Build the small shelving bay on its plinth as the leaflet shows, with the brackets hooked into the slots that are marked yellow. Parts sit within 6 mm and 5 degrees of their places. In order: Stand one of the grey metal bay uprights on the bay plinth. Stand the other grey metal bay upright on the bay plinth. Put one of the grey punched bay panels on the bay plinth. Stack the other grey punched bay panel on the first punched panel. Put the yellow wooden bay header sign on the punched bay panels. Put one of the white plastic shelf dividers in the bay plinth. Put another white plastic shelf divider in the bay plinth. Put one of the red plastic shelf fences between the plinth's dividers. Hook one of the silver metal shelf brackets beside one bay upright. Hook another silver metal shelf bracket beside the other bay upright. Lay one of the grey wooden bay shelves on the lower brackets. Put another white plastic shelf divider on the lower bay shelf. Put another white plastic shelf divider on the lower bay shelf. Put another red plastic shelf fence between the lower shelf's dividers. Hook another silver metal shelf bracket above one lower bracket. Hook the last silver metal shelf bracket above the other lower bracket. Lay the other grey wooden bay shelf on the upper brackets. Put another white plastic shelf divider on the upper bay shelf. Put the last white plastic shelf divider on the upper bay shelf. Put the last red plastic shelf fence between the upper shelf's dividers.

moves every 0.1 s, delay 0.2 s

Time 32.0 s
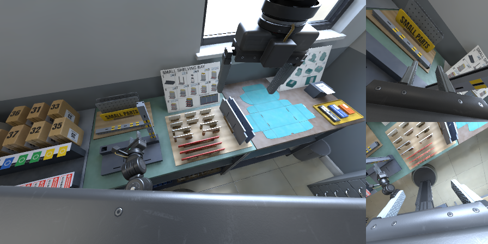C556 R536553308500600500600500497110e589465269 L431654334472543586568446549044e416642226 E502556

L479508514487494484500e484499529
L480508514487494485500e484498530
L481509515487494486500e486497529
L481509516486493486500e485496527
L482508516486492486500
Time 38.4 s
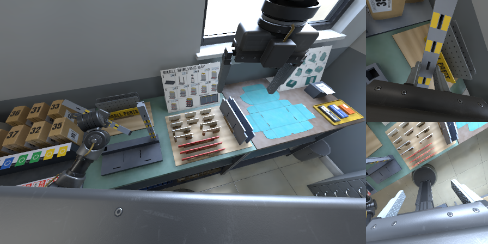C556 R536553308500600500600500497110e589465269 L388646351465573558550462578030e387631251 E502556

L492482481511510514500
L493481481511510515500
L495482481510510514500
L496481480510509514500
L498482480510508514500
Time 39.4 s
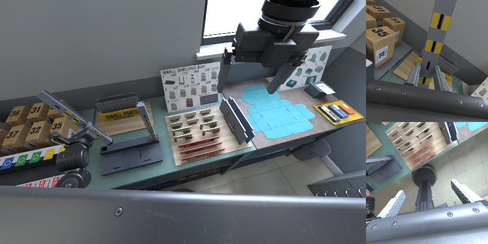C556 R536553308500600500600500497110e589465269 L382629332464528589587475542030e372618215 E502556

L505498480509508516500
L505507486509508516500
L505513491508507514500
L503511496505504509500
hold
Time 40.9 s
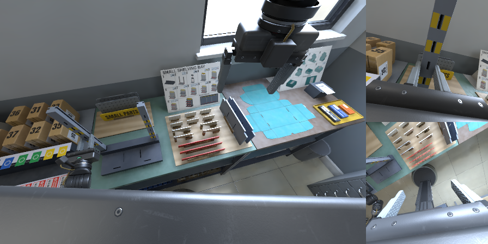C556 R536553308500600500600500497110e589465269 L385637322475500597597500525030e374615204 E502556

hold
L500499500
hold
hold
L500507500
L500516500
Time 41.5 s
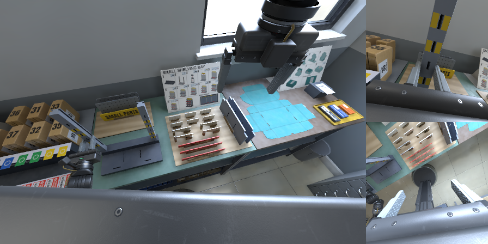C556 R536553308500600500600500497110e589465269 L385639322475500597597500525030e375615204 E502556

L500522500
L500520499
L500516499
L501511500
L501506500
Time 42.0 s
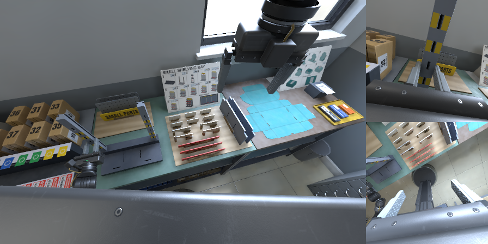C556 R536553308500600500600500497110e589465269 L384648322475500597597499525030e379619205 E502556

hold
hold
hold
hold
L500502500499500500520
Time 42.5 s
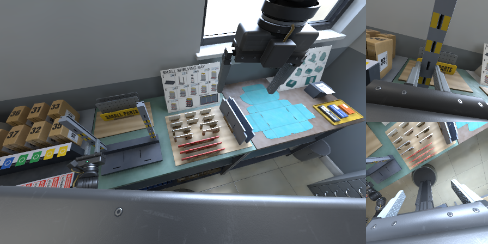C556 R536553309500600500600500497110e589465269 L384649322475500597597500525030e379620206 E502556

hold
hold
hold
hold
hold
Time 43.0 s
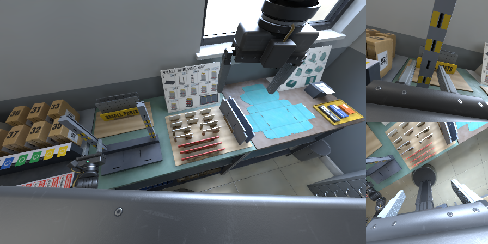C556 R536553308500600500600500497110e589465269 L384649322475500597597500525050e380620205 E502556

hold
hold
hold
R500500500500500500460 L503500487
R500500500500500500460 L508500475500500500476e501492484
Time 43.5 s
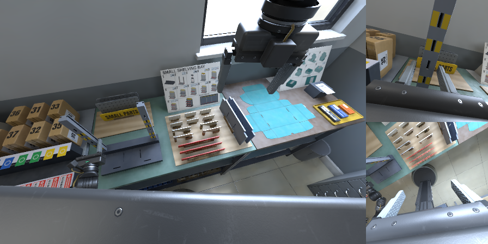C556 R536553309500600500600500497110e589465269 L384649322475500597597500525050e379620205 E502556

R500500499500500500460 L518500472501501500500
R501500499500500500460 L526499478501501500500
R501500500500500500460 L532500489
R501500501500500500460 L533501498
R500500501500500500472 L523501502
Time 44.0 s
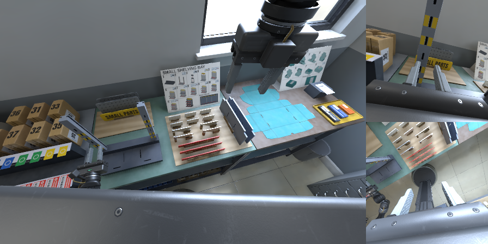C556 R536553309500600500600500497054e589465270 L394650312475500597597500525026e384619198 E502556

hold
L501500500
L499500500500500500500
hold
hold
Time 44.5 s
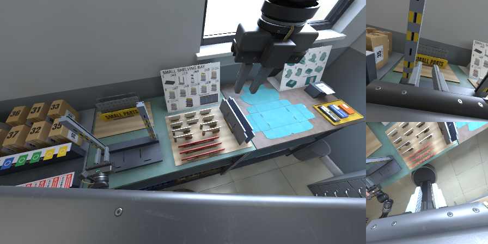C556 R536553309500600500600500497026e589465269 L399650312475500597597500525026e388622198 E502556

hold
hold
hold
hold
hold
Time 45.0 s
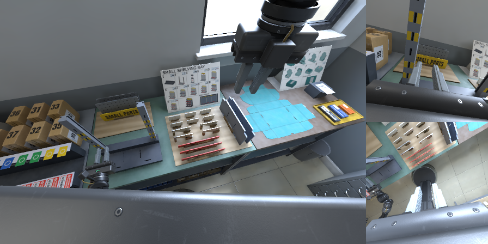C556 R536553309500600500600500497026e589465269 L399650312475500597597500525026e388622198 E502556

L500501500
hold
hold
hold
B499500503
B496500512
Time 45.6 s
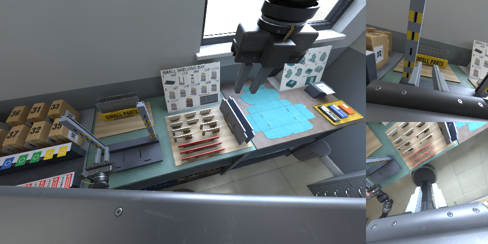C556 R536553309500600500600500497026e589465269 L399650312475500597597500525026e388622198 E502556

B492500526
L499499498 B488500541
R498499498 L498499497500499500500 B485499553
B482499563
B479499570
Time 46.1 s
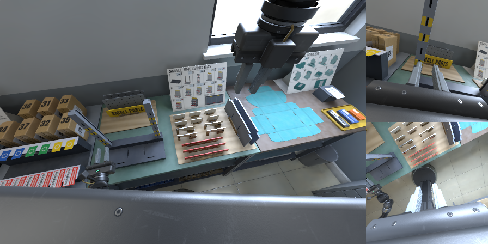C556 R536553308500600500600500497026e587465270 L399650312475500597597500525026e388622194 E502556

B477498575
B477498578
R500500499 B477498577
L500500499 B478499571
R500500500 B480499565
